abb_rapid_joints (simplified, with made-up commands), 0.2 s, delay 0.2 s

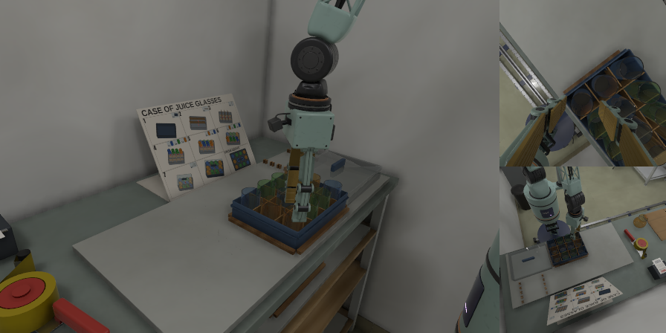R joints -18 27 134 0 18 -28, 538 163 965, 0 0 -100, 71 -71 0, 76. Torso joints 151. Camera 202 780 1363, 57 -72 -40, -77 -64 5
MoveAbsJ [-17.7,27.4,134.0,0.4,18.3,-27.6], v10, fine, tool0;
g_MoveTo 76.4;
Set_torso [150.9];

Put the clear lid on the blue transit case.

MoveAbsJ [-10.0,24.7,133.5,0.5,21.9,-41.4], v300, fine, tool0;
